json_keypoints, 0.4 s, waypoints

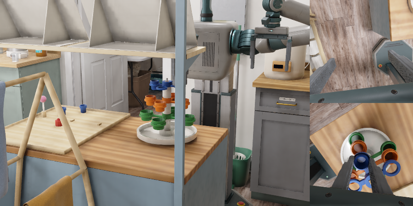R 600 72 244, 0 0 -100, 80 -60 0, 35. L 427 401 303, 0 0 -100, 0 -100 0, 128. Base. Camera 2226 708 618, -88 -41 -26, -42 91 0
{"right": {"points": [600.2, 71.7, 364.1, 578.4, 88.2, 244.0, 622.6, 55.1, 244.1]}, "left": {"points": [427.4, 401.2, 423.4, 427.2, 327.1, 303.5, 427.1, 475.1, 303.3]}, "base": [0.0, 0.0, 0.000]}

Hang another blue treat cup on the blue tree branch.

{"right": {"points": [600.6, 71.8, 363.1, 574.3, 91.6, 243.1, 627.3, 52.0, 243.2]}, "left": {"points": [427.6, 400.9, 423.4, 427.4, 326.9, 303.3, 427.2, 474.9, 303.4]}, "base": [0.1, 0.0, 0.000]}
